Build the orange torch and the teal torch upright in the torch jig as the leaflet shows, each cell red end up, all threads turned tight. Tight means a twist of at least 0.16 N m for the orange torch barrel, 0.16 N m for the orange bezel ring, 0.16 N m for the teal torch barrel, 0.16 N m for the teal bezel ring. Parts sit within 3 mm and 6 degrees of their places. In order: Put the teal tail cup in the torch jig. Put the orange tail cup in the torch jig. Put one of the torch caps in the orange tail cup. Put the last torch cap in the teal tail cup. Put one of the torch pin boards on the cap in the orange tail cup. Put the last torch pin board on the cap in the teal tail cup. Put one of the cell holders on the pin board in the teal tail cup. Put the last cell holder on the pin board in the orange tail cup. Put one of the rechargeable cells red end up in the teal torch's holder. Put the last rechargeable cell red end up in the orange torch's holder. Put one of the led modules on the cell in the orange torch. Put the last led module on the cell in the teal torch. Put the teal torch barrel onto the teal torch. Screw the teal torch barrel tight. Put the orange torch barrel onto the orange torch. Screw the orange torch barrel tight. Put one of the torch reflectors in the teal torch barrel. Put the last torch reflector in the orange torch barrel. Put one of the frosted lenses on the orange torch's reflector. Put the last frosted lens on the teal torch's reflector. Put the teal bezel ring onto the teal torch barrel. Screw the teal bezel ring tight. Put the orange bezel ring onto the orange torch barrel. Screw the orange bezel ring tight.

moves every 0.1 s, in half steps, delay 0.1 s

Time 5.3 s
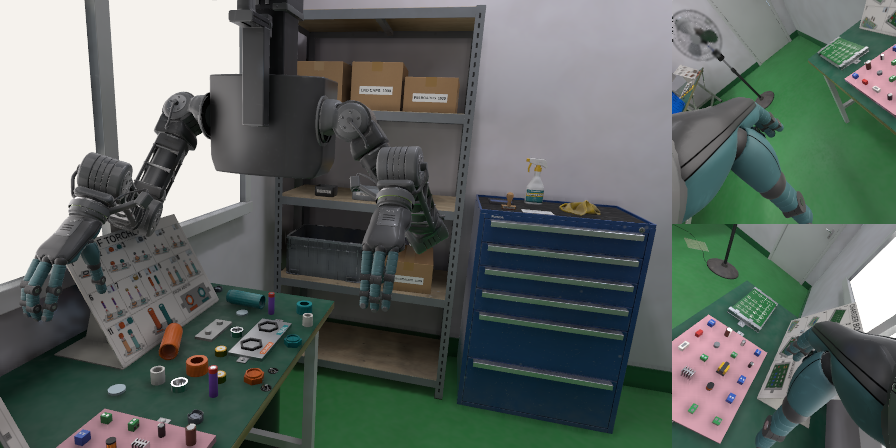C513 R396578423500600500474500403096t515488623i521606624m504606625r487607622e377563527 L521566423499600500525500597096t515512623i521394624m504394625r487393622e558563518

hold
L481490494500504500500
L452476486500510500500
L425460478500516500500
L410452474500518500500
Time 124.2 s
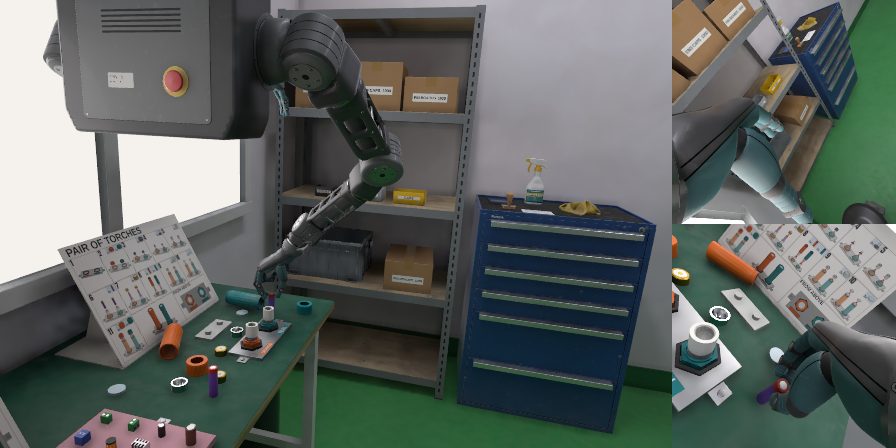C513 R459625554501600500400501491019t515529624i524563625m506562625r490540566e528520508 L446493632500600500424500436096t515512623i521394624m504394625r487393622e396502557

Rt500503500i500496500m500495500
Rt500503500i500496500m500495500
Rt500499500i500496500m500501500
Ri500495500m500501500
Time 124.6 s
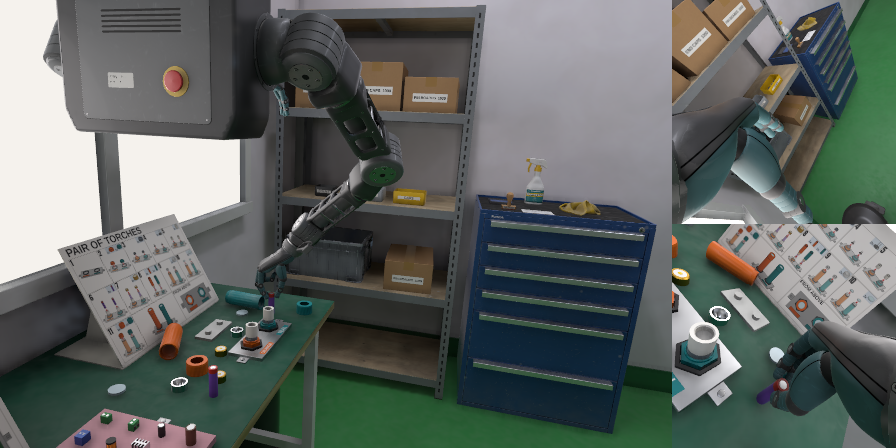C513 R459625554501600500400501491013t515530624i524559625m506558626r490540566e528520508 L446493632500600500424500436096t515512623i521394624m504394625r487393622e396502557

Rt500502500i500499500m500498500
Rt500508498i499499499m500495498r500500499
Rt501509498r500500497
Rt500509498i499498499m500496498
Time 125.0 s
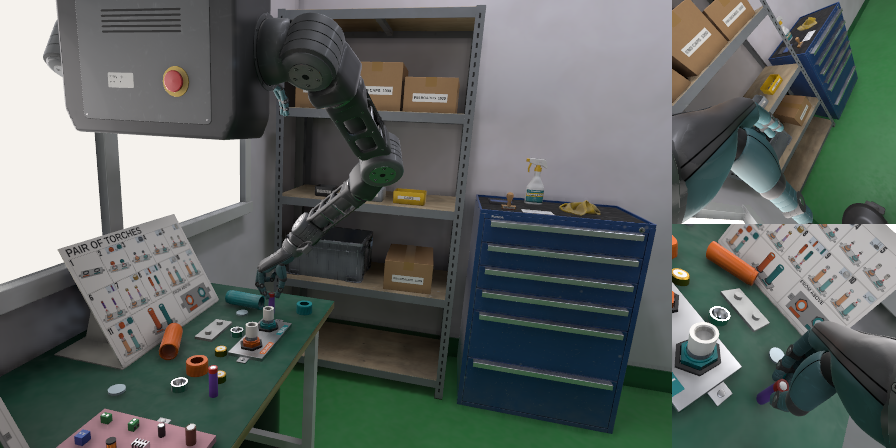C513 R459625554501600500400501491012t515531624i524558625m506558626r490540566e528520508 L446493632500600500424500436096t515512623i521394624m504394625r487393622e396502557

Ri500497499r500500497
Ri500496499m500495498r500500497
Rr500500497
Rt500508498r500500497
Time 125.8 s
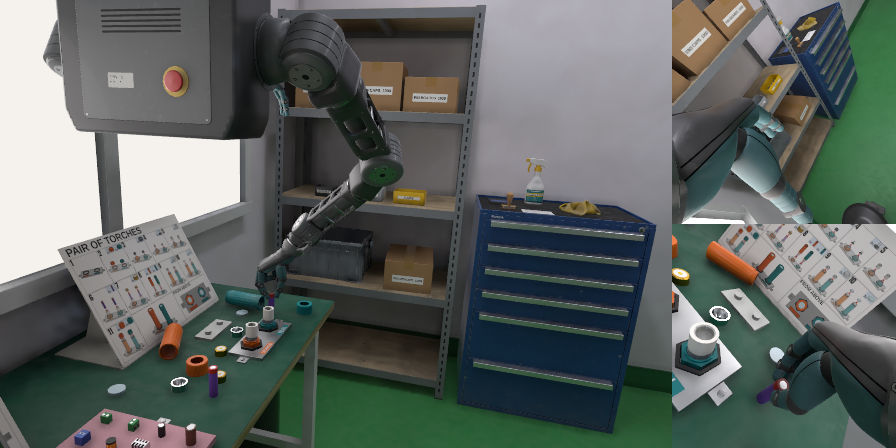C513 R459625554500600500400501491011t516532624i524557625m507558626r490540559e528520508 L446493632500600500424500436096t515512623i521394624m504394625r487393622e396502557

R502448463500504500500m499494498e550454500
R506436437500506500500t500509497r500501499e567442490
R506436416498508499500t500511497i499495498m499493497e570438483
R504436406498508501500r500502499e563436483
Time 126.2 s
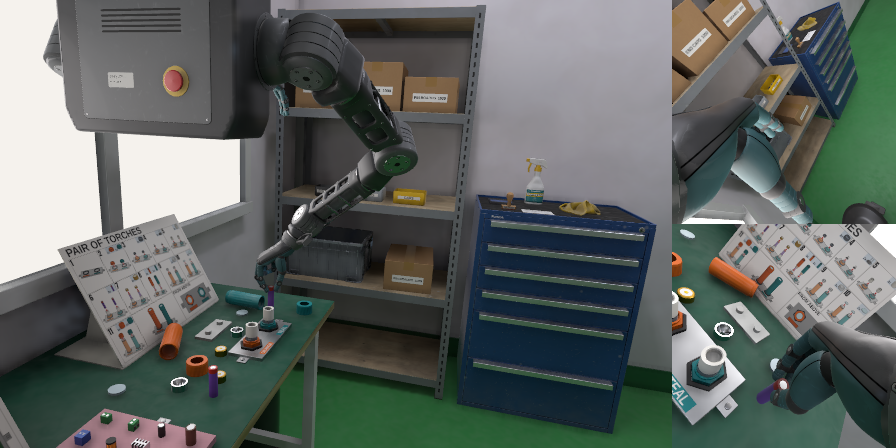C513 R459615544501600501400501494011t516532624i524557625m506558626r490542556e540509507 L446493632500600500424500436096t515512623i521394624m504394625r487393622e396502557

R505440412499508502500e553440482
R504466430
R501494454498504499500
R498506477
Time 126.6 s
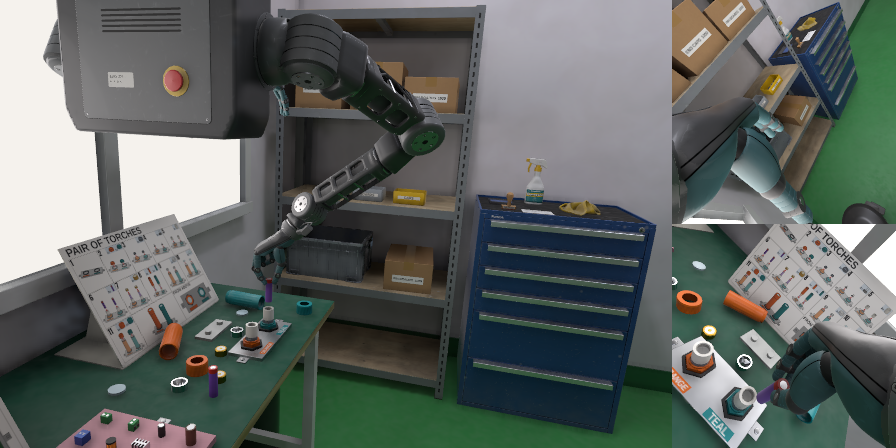C513 R460605529500600501400500498010t516532624i524557625m506558626r490543556e548500504 L446493632500600500424500436096t515512623i521394624m504394625r487393622e396502557

hold
hold
hold
hold
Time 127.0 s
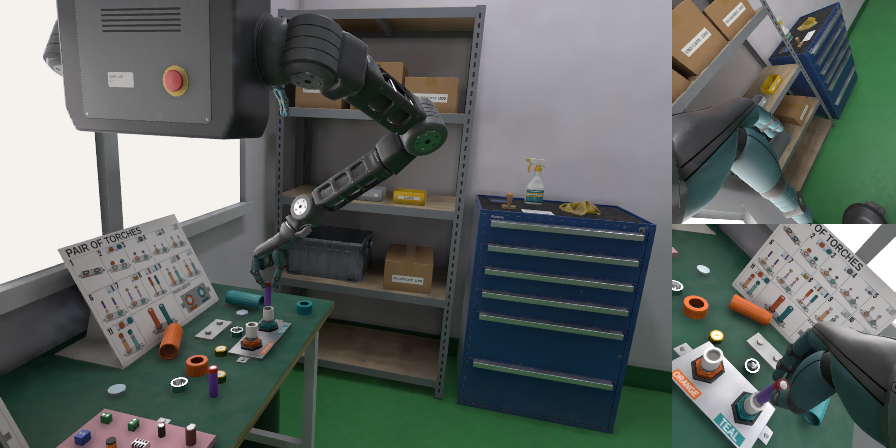C513 R460606526501600500400501500010t516532624i524557625m506558626r490543556e548501503 L446493632500600500424500436096t515512623i521394624m504394625r487393622e396502557

R502504501
R504508501501500498500
R502510501
R500508500
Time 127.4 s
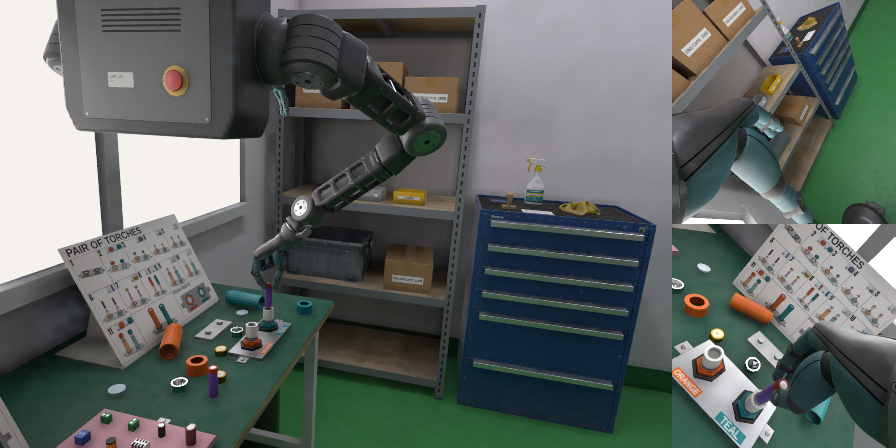C513 R461607526501600500400501499010t516532624i524557625m506558626r490543556e548501503 L446493632500600500424500436096t515512623i521394624m504394625r487393622e396502557

R500508500
R500510500
R500510500
R500510500
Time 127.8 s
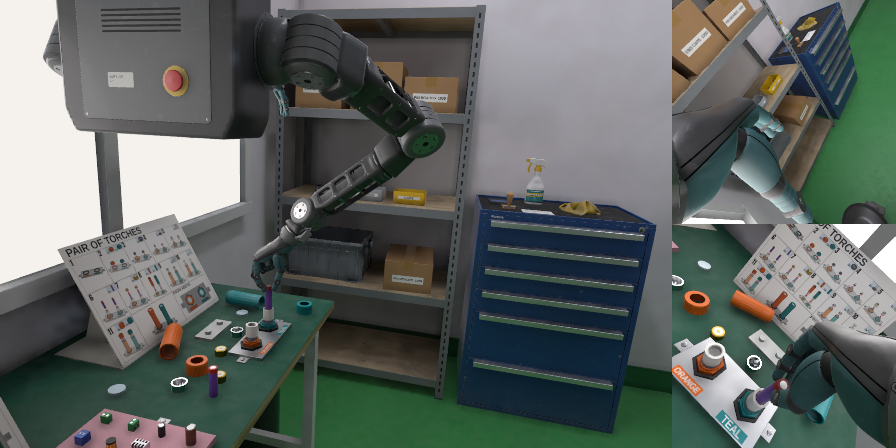C513 R461609526502600500400502500010t516532624i524557625m506558626r490543556e547502503 L446493632500600500424500436096t515512623i521394624m504394625r487393622e396502557

R500510500
R500510500
hold
hold
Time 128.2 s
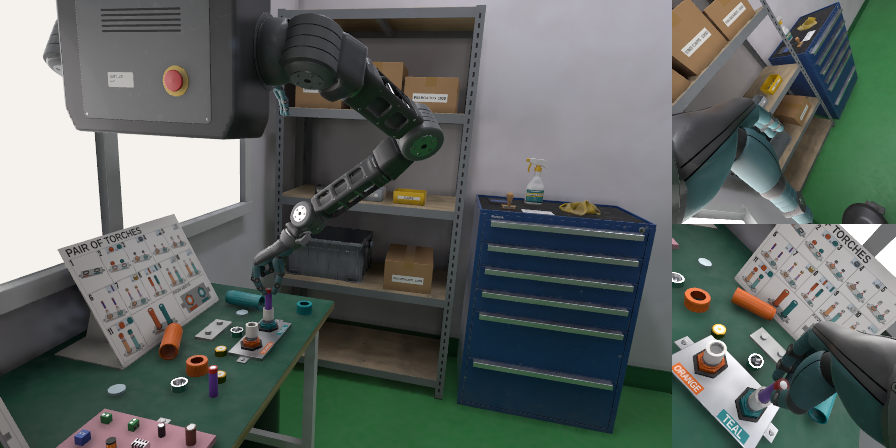C513 R461611526502600500400502499010t516532624i524557625m506558626r490543556e547503503 L446493632500600500424500436096t515512623i521394624m504394625r487393622e396502557

hold
Rt500506499i499498500m500497499
Rt500501500i500499500m500499500
Rt500498500i500502500m500502500
Rt500496500i500504500m500504500
Rt500491499i501512499m500512499r500499502
Ri500511500r500499505
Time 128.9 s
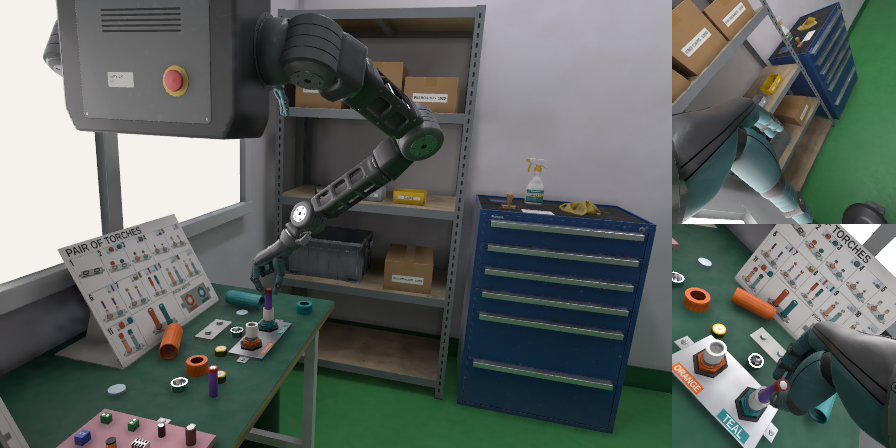C513 R461611526502600500400502500020t515527625i524562625m506563626r490543556e547504503 L446493632500600500424500436096t515512623i521394624m504394625r487393622e396502557

Rt500497500i500507500m500507500r500499506
Rr500499505
Rr500499505
Rr500498504
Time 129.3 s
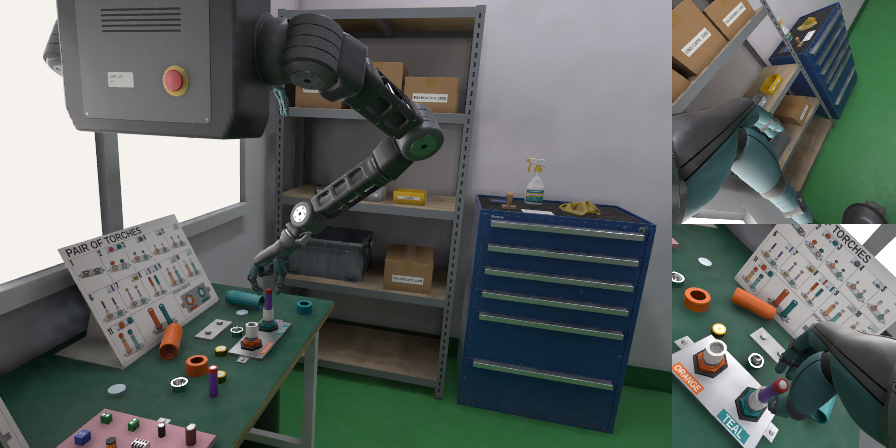C513 R461611526502600500400502500031t516524625i524569625m506570626r490542562e547504503 L446493632500600500424500436096t515512623i521394624m504394625r487393622e396502557

Rm501500500
hold
R498488493r500500501
R495468480
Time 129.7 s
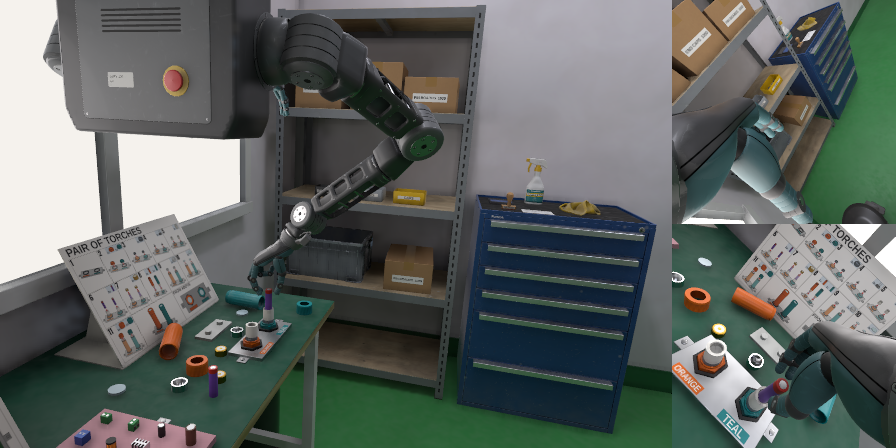C513 R461610526502600500400502500030t516524625i524569625m507570626r490540566e547503503 L446493632500600500424500436096t515512623i521394624m504394625r487393622e396502557

R490464455500498500500
R484484425500496500500
R477504400
R475510391500496500500
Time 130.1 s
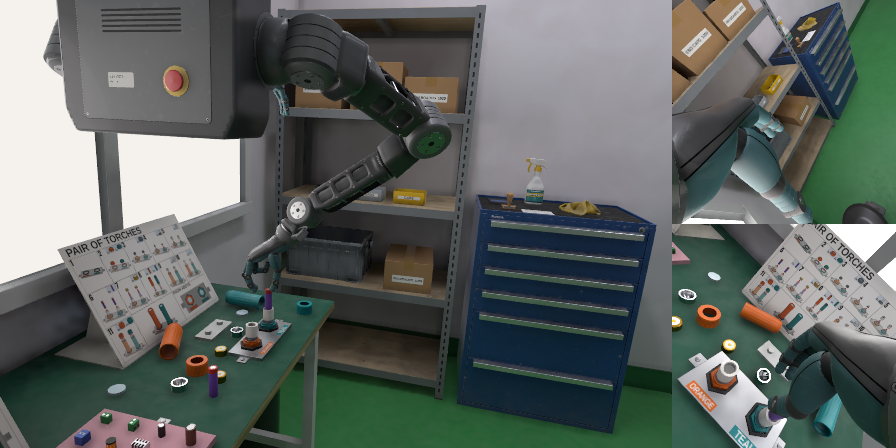C513 R458606512502600500400502498030t516524625i524569625m507570626r490540566e551504497 L446493632500600500424500436096t515512623i521394624m504394625r487393622e396502557

R477510393
R476510397500496500500
R476510395499496502500
R476510395
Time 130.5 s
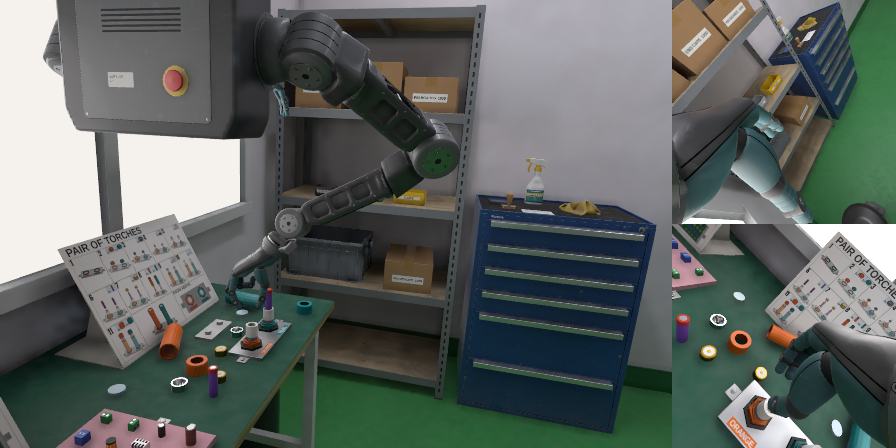C513 R453608490501600500400501495030t516524625i524569625m507570626r490540566e553514484 L446493632500600500424500436096t515512623i521394624m504394625r487393622e396502557

R476510395500496500500
R474510395500496500500
R476510397500496500500
R476510395
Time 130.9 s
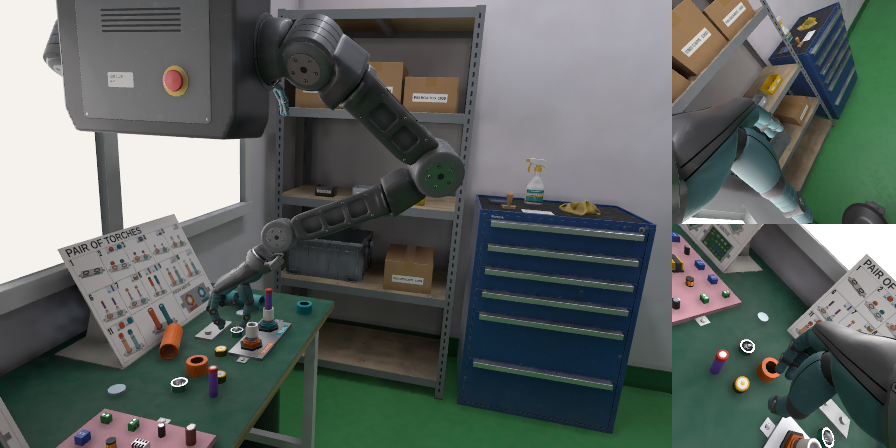C513 R448610472501600500400501493030t516524625i524569625m507570626r490540566e552520473 L446493632500600500424500436096t515512623i521394624m504394625r487393622e396502557

R479508407499496502500
R483506422e491518460
R490506449
R495502476
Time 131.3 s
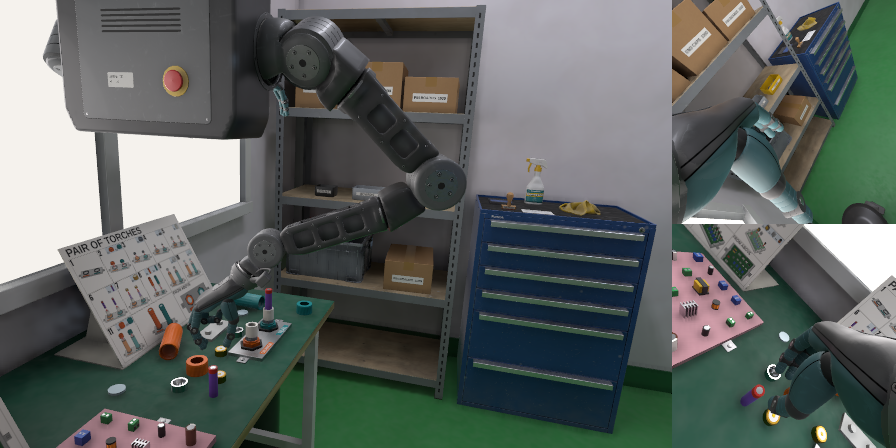C513 R444612453500600500400500491030t516524625i524569625m507570626r490540566e550526461 L446493632500600500424500436096t515512623i521394624m504394625r487393622e396502557

hold
hold
hold
R499522502
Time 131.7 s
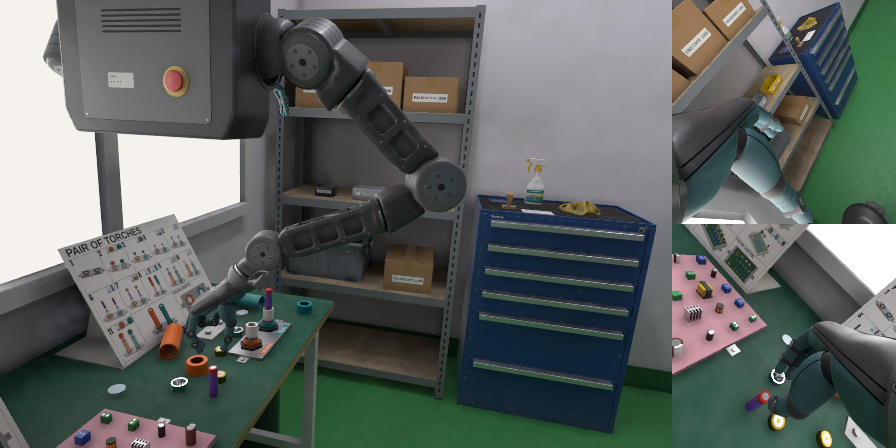C513 R444611452500600500400500491030t516524625i524569625m507570626r490540566e550526460 L446493632500600500424500436096t515512623i521394624m504394625r487393622e396502557

R499542502
R498548501
R500542500
R500538500
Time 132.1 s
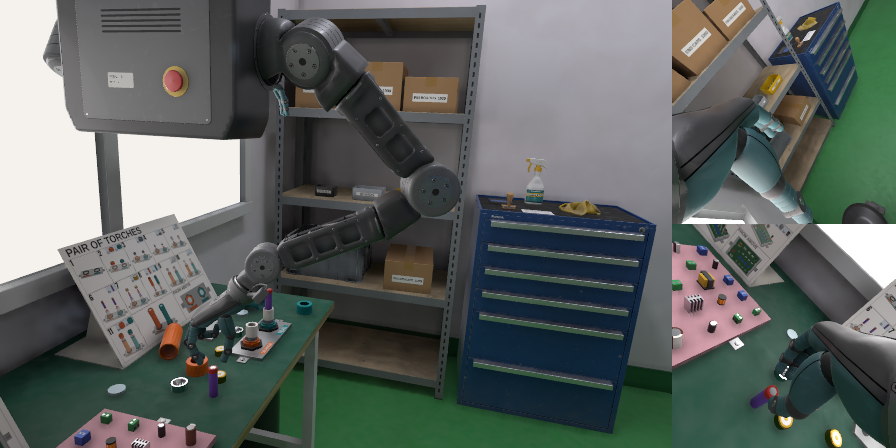C513 R444619452500600500400500491030t516524625i524569625m507570626r490540566e547528461 L446493632500600500424500436096t515512623i521394624m504394625r487393622e396502557

R500534500
R500520500
hold
R500500500
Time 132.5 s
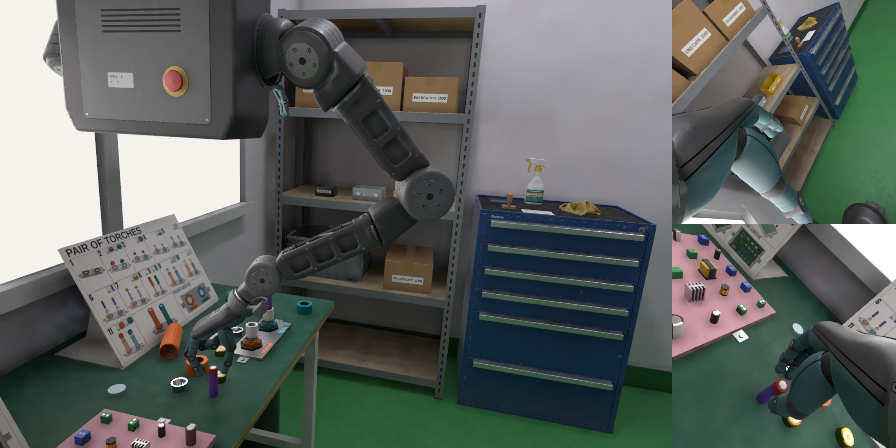C513 R444625452500600500400500491030t516524625i524569625m507570626r490540566e545531461 L446493632500600500424500436096t515512623i521394624m504394625r487393622e396502557

hold
Rt499506500i500496501m500494500
hold
Rt500506500i500495500m500494500
Rt500505500i499493500m500494500
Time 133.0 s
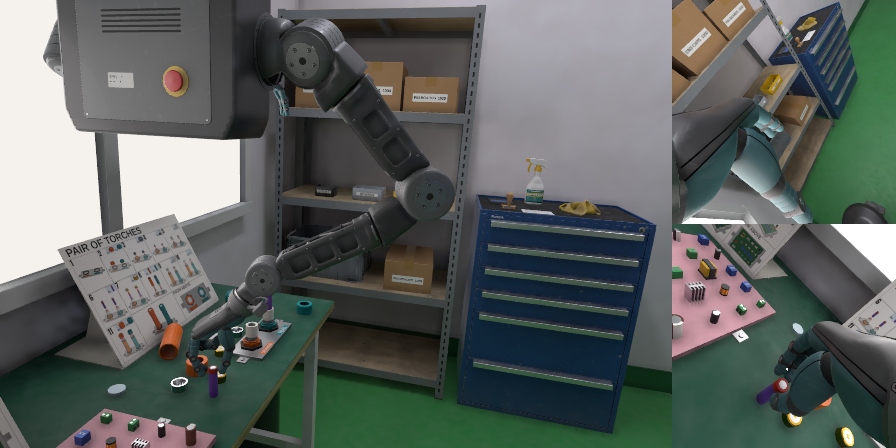C513 R444625452500600500400500491020t515530625i524565626m507564626r490540566e545531461 L446493632500600500424500436096t515512623i521394624m504394625r487393622e396502557

Rt500505500i500493500m500494500
Rt500505500i500493500m500494500
Rt500500499i500492499m500499499
Rt500505498i499497498m499498498
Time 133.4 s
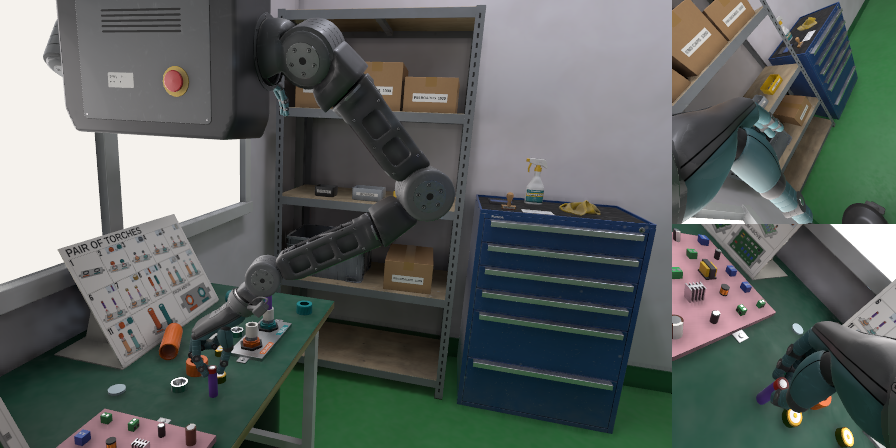C513 R444625452500600500400500491012t515531625i524558626m507559626r490540566e545531461 L446493632500600500424500436096t515512623i521394624m504394625r487393622e396502557

Rt501511497i499497498m499496498r500500498
Rt502512497r500500497
Rt502510498
Rt501508498i499495499r500500497
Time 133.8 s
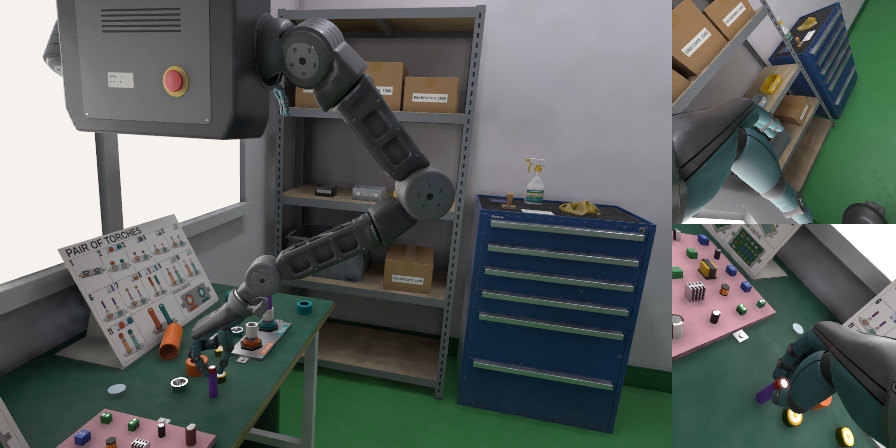C513 R444625452500600500400500491011t515533624i524559626m506559626r490540564e545531461 L446493632500600500424500436096t515512623i521394624m504394625r487393622e396502557

Rr500500497
Rm500495498
Rr500500497
hold
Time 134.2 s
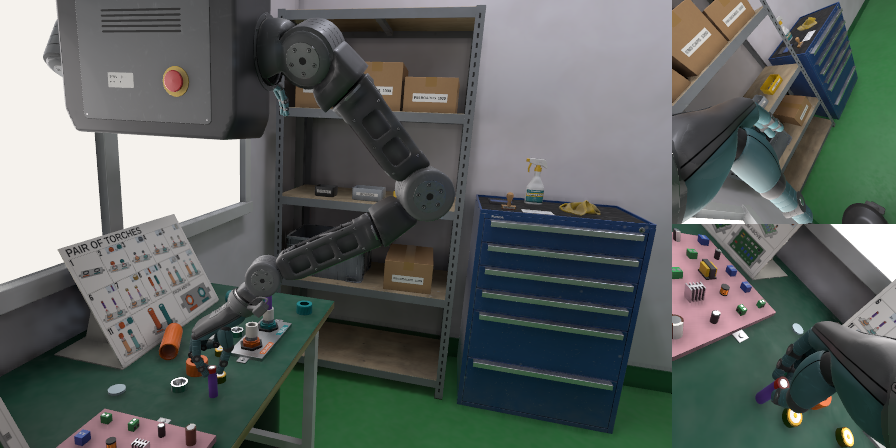C513 R444625452500600500400500491011t515533625i524559626m506559625r490540560e545531461 L446493632500600500424500436096t515512623i521394624m504394625r487393622e396502557

Rt501509497r500501497
hold
R499494502r500501498
R503468511r500501498
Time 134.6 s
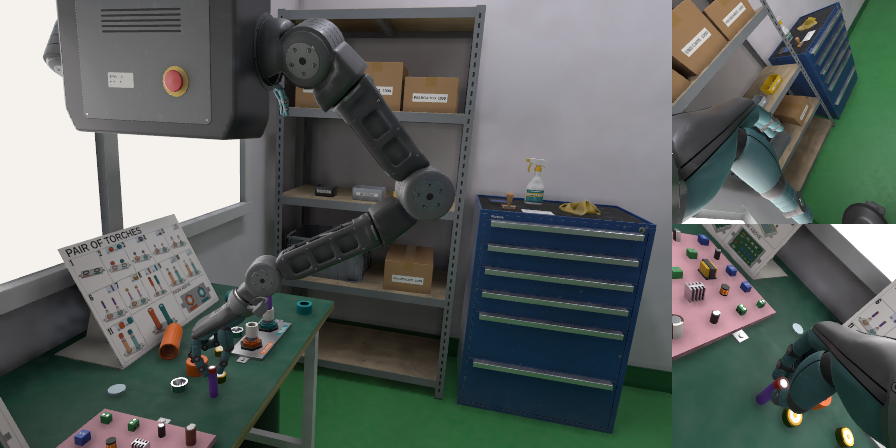C513 R444624452500600500400500491011t515533624i524559626m506559625r490541557e545531461 L446493632500600500424500436096t515512623i521394624m504394625r487393622e396502557

R507444527i498494498
R514442558500502500500r499501499
R519456587500504500500t501510497r499501500
R522464604500506500500t501511497
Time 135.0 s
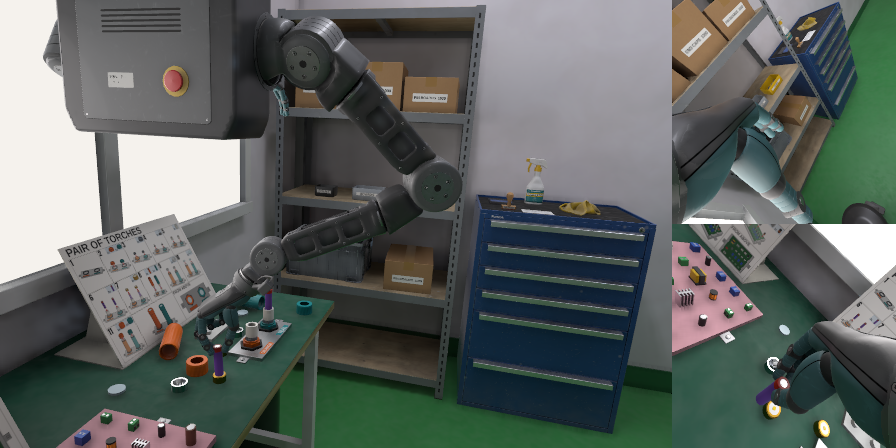C513 R446615460500600500400500492011t515533624i524559626m506559625r490542556e549526464 L446493632500600500424500436096t515512623i521394624m504394625r487393622e396502557

R523466607500506500500
R524468605500506500500
R522468604500506500500e510454567
R520468604
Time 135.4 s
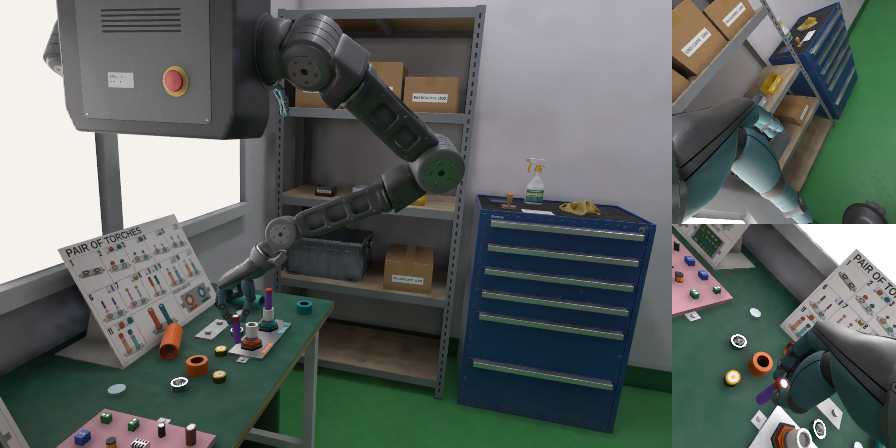C513 R451607485500600500400500497010t515533624i523559626m506559625r489543556e553516480 L446493632500600500424500436096t515512623i521394624m504394625r487393622e396502557

R521472600501504498500
R516492573501504498500
R509510546500504500500
R505514520
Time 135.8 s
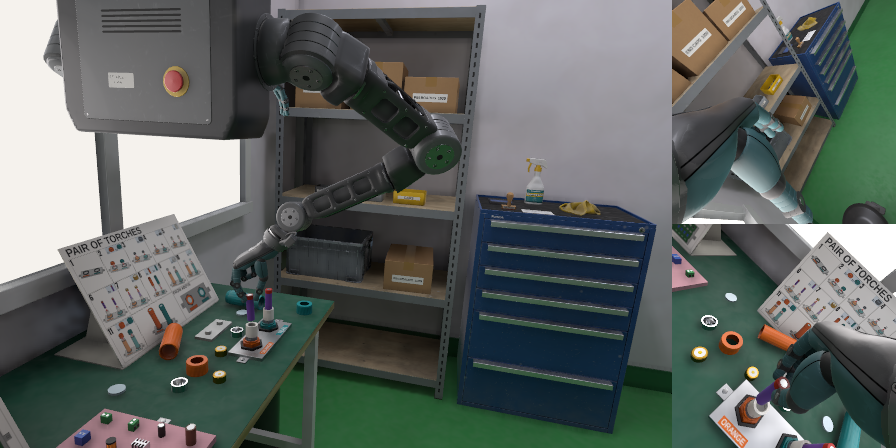C513 R454605501501600500400501499010t515533624i523559626m506559625r489543556e553509490 L446493632500600500424500436096t515512623i521394624m504394625r487393622e396502557

Rm500494497
hold
hold
hold
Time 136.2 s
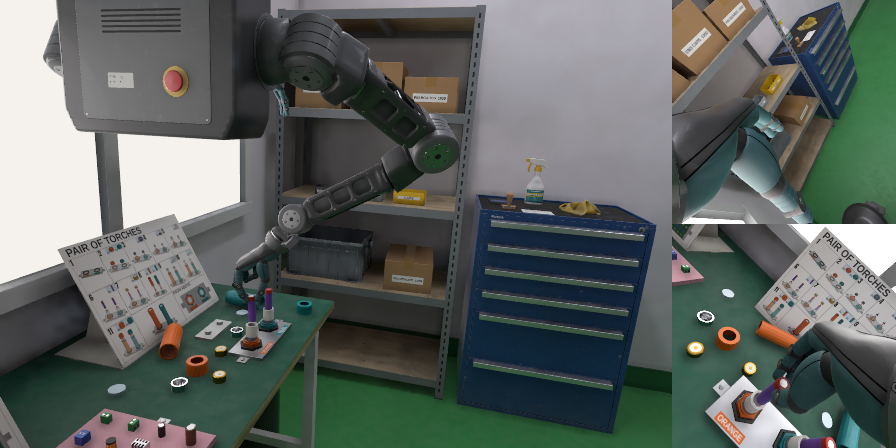C513 R454606501500600500400500500010t515533624i523559626m506558625r489543556e553509490 L446493632500600500424500436096t515512623i521394624m504394625r487393622e396502557

R502504501499500504500
R504508501496500507500t501512497
R504510501496500507500
R502508501
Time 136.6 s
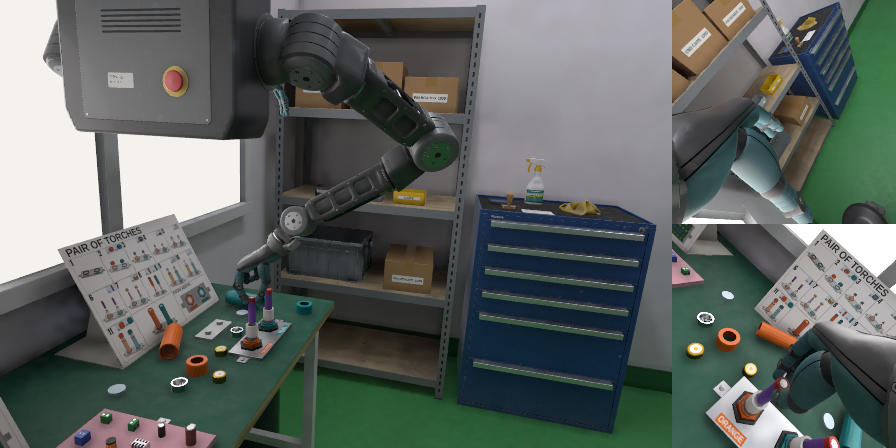C513 R455607501497600498400497500010t515533624i523559626m506558625r489543556e553508491 L446493632500600500424500436096t515512623i521394624m504394625r487393622e396502557

R500510500
R498510499
R498510499
R500510500
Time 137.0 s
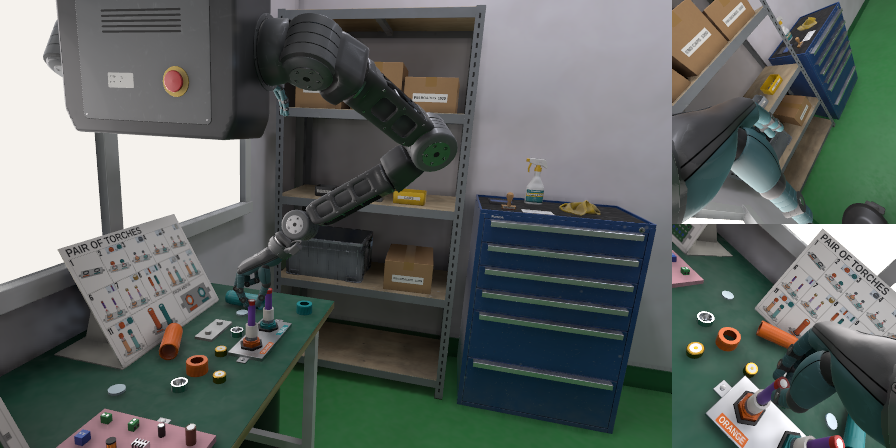C513 R455609501496600498400496500010t515533625i523559626m506559625r489543556e552509493 L446493632500600500424500436096t515512623i521394624m504394625r487393622e396502557

R502510501
R500508500
R500506500
R500502500
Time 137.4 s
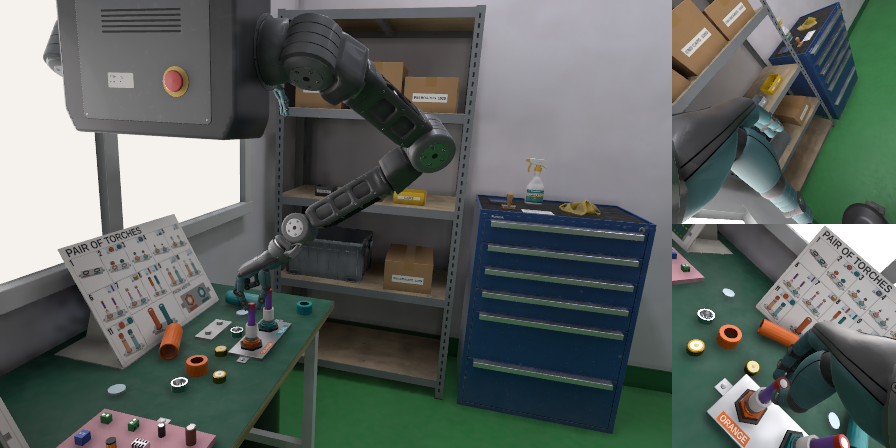C513 R455611501496600498400496500010t515533625i523559626m506559625r489543556e551509493 L446493632500600500424500436096t515512623i521394624m504394625r487393622e396502557

hold
hold
Rt500509497i499495498m500496498
Rt500503499i500498499m500499499
Rt500499500i500501500m500501500
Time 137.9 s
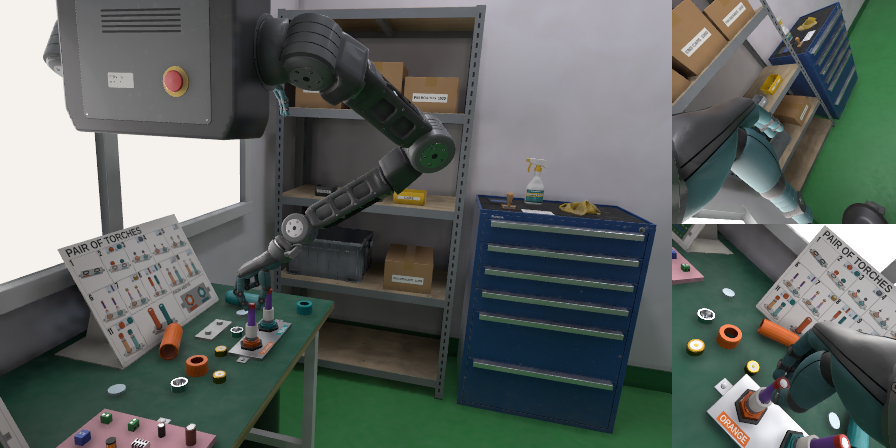C513 R455611502496600498400496500011t515533625i523559626m506559625r489543556e551509493 L446493632500600500424500436096t515512623i521394624m504394625r487393622e396502557

Rt500497500i500503500m500503500
Rt500495500i500505500m500505500
Rt500484500i500518500m500516500r500498504
Rt500488500i500514500m500514500r501497506
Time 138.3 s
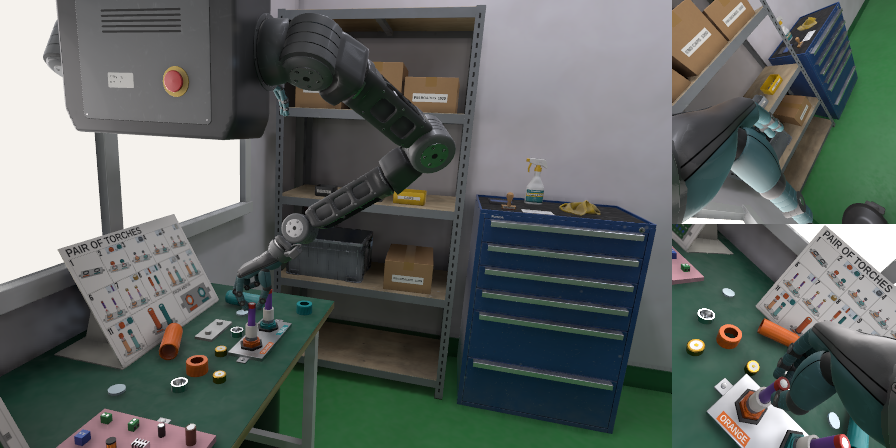C513 R455611501496600498400496500019t514529625i524563626m506563625r489543556e551509493 L446493632500600500424500436096t515512623i521394624m504394625r487393622e396502557

Rm500509500r501497507
Rr500499506
Rt501500500
Ri500499500r500501502
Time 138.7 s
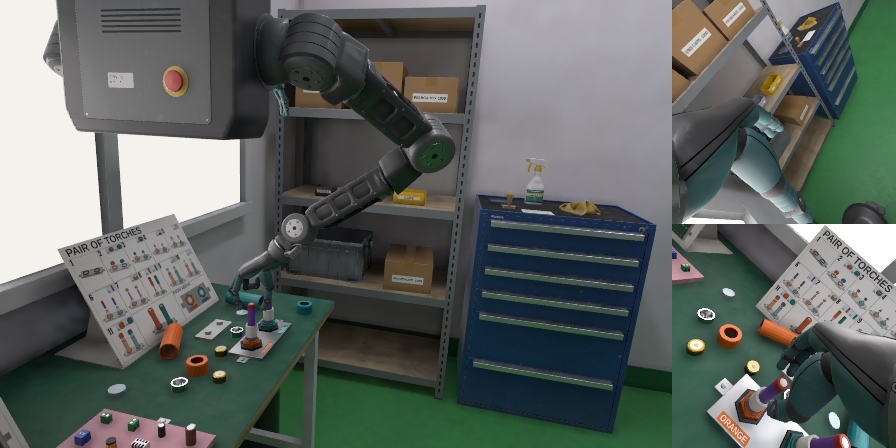C513 R455611501496600498400496500042t514518625i524575626m506575625r490540564e551509493 L446493632500600500424500436096t515512623i521394624m504394625r487393622e396502557

hold
Rr500500501
hold
R498494499
R496468499500504500500
R491444495501514498500
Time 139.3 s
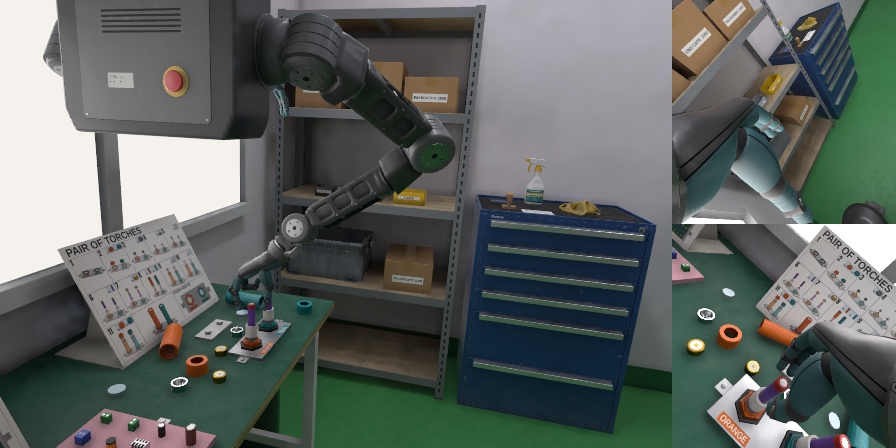C513 R454610501496600498400496500041t515518625i524575626m506575625r490540566e552509492 L446493632500600500424500436096t515512623i521394624m504394625r487393622e396502557

R481450488501532498500
R468474482501548498500e505556404
R459496482501558498500
R458510486501564498500
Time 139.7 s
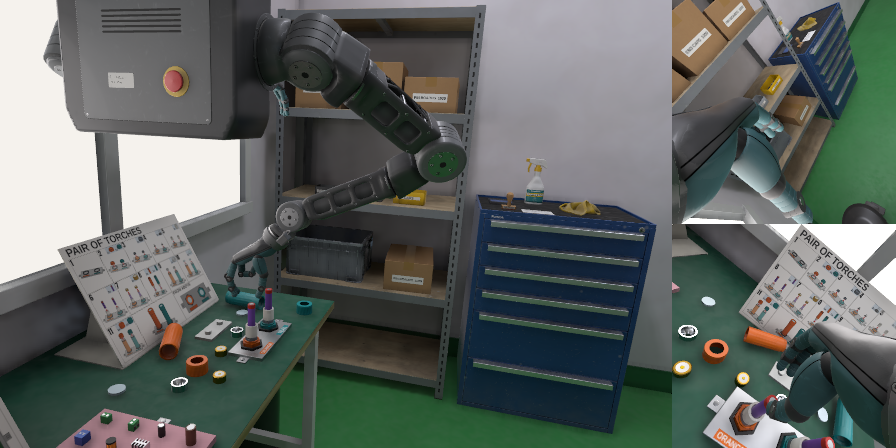C513 R451602499497600498402498519041t515518625i524575626m506575625r490540566e555514479 L446493632500600500424500436096t515512623i521394624m504394625r487393622e396502557

R459524482501568496500
R456536479501572496500
R452548480501572498500e419576406
R463560485501554498500
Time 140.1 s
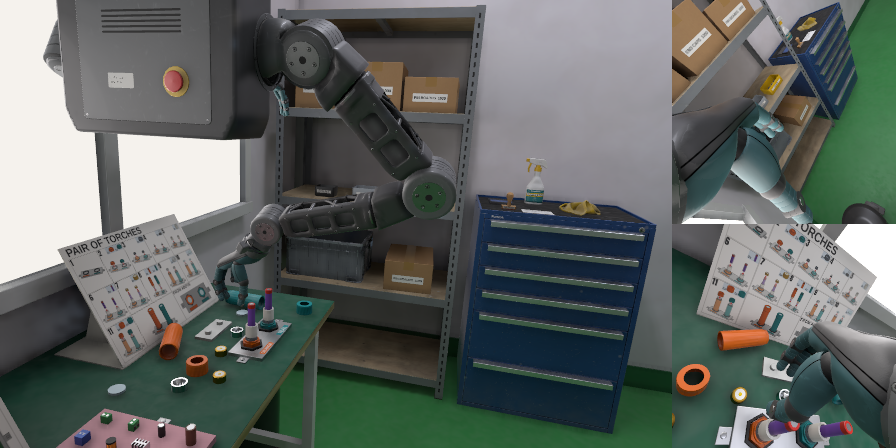C513 R441607496499600499426500567041t515518625i524575626m506575625r490540566e541534453 L446493632500600500424500436096t515512623i521394624m504394625r487393622e396502557

R476568491502534499500
R490568497502516499500
R495558496
R500534500
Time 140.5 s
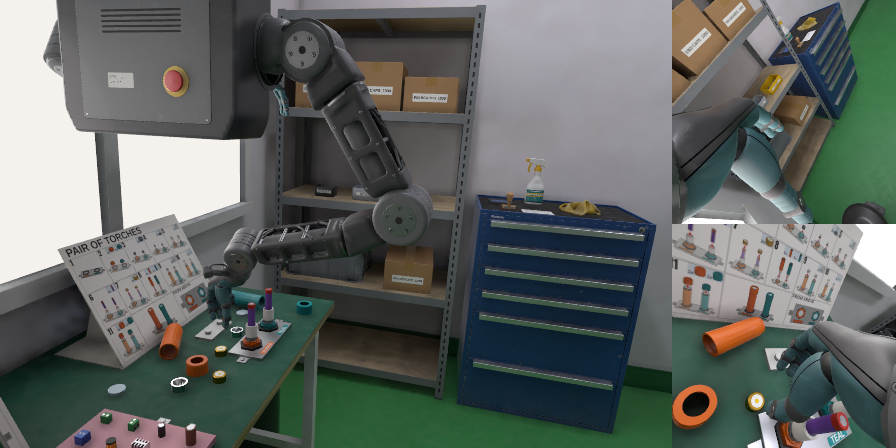C513 R437620494500600500442500582041t515518625i524575626m506575625r490540566e532540447 L446493632500600500424500436096t515512623i521394624m504394625r487393622e396502557

hold
R500502500
hold
R500504500
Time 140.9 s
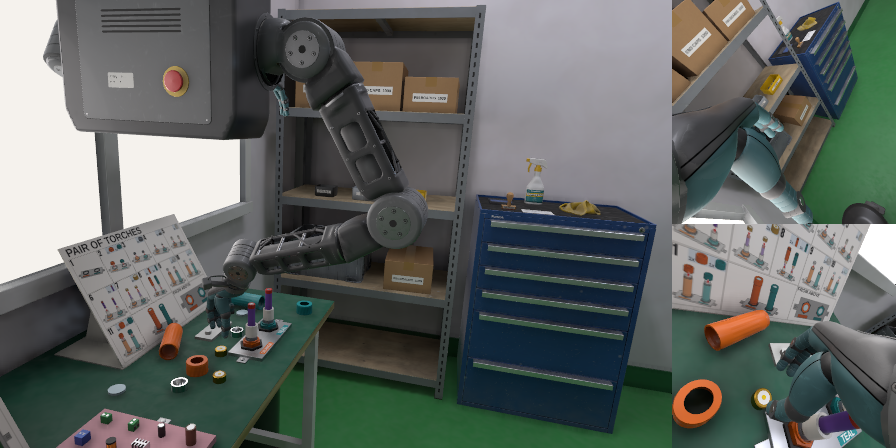C513 R437623494500600500442500582041t515518625i524575626m506575625r490540566e532541447 L446493632500600500424500436096t515512623i521394624m504394625r487393622e396502557

R500520500
R500540500
R498546499e484510506
R498544499
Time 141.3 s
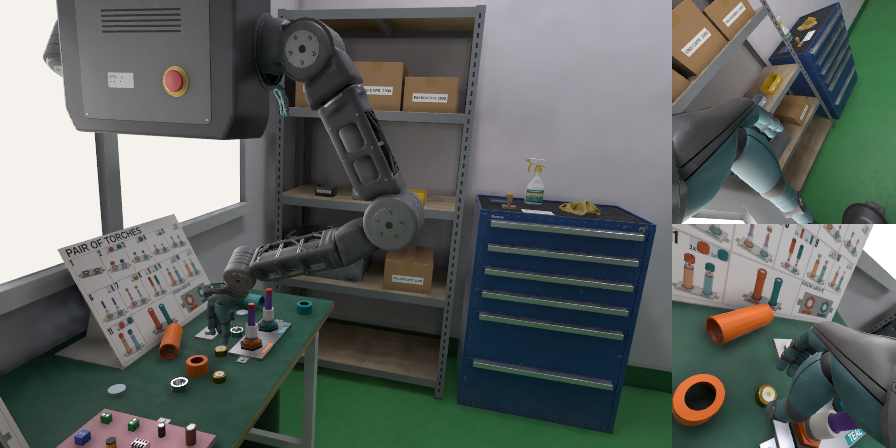C513 R437630494500600500442500582041t515518625i524575626m506575625r490540566e529542447 L446493632500600500424500436096t515512623i521394624m504394625r487393622e396502557

R502538501
R500534500
R500520500
hold
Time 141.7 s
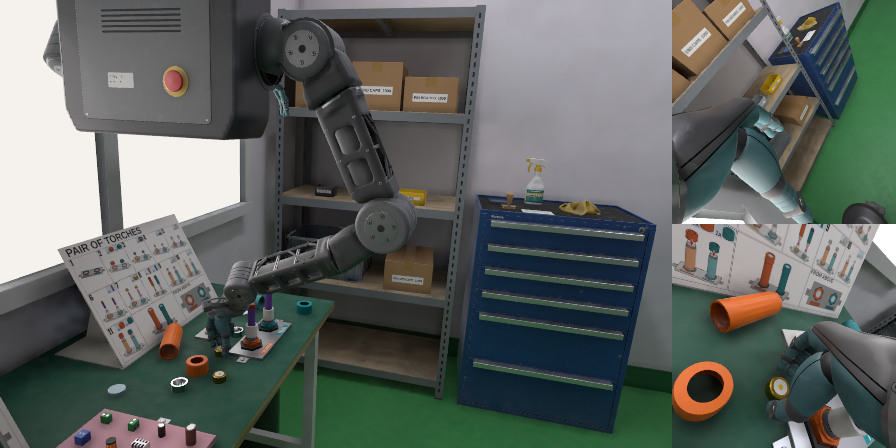C513 R437637494500600500442500581041t515518625i524575626m506575625r490540566e526544447 L446493632500600500424500436096t515512623i521394624m504394625r487393622e396502557

hold
Rt500506500i500494500m500495500
hold
Ri500494500m500495500
Rt500505500i500494500m500495500
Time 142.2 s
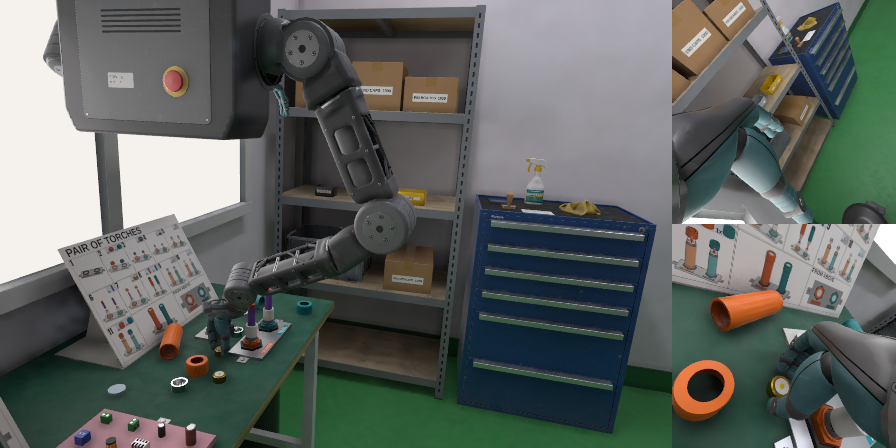C513 R437637494500600500442500582031t515523625i524569626m506570625r490540566e526544447 L446493632500600500424500436096t515512623i521394624m504394625r487393622e396502557

Rt500505500i500494500m500495500
Rt499500500i500494500m500495500
Ri500498499m500495500
Ri500499499m500495500
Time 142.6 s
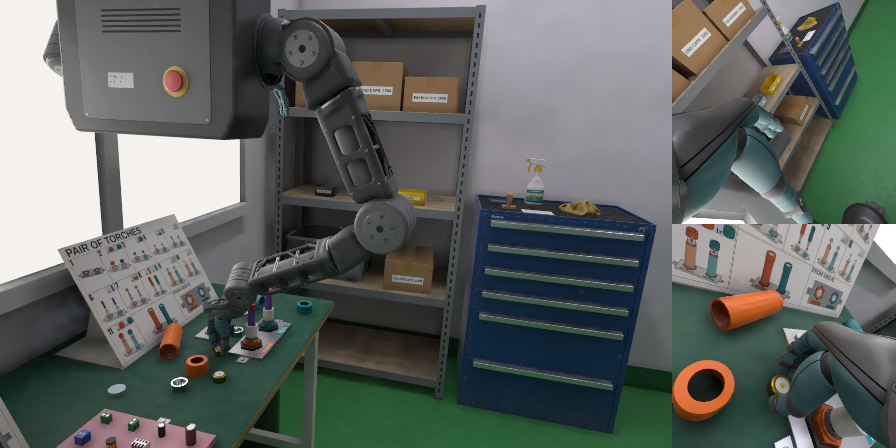C513 R437636494500600500442500582025t515524625i524564626m506565625r490540566e526544447 L446493632500600500424500436096t515512623i521394624m504394625r487393622e396502557

Rm500495500
Rt501507498i499497499m500499499
Rt501512497i499494499m500498498r500501498
Rt501515497i499493499m500496498r500500497
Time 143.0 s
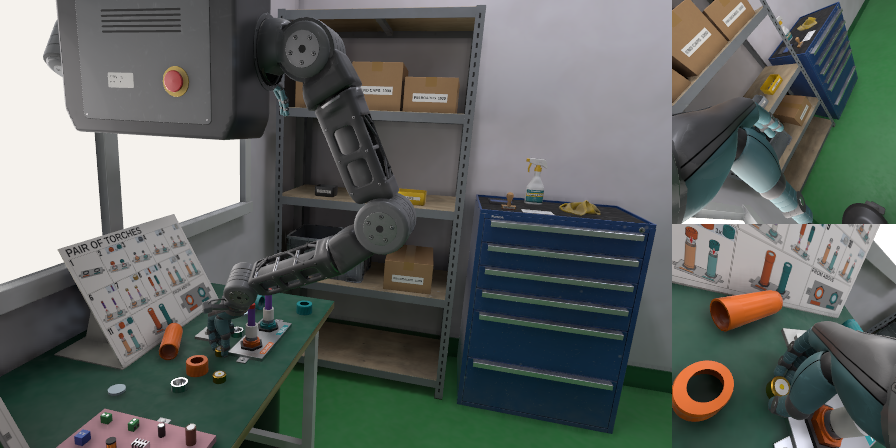C513 R437636494500600500442500582024t515524624i524563625m506563626r490540566e526544447 L446493632500600500424500436096t515512623i521394624m504394625r487393622e396502557

Rt501511498i499494499m500496498
Rt501509499i499495499r500500497
Rr500500497
hold
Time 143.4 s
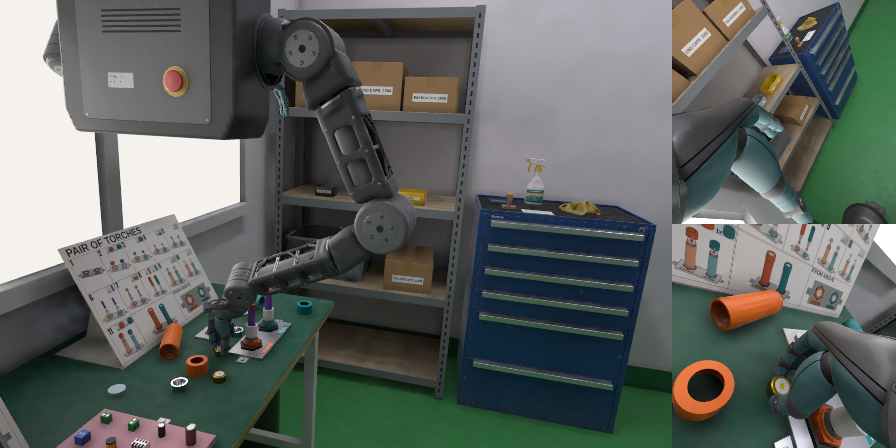C513 R437636494500600500442500582022t515525625i524562626m507563625r490540562e526544447 L446493632500600500424500436096t515512623i521394624m504394625r487393622e396502557

Rt501509498m500497499r500501497
hold
hold
Rr500501498
R500494500
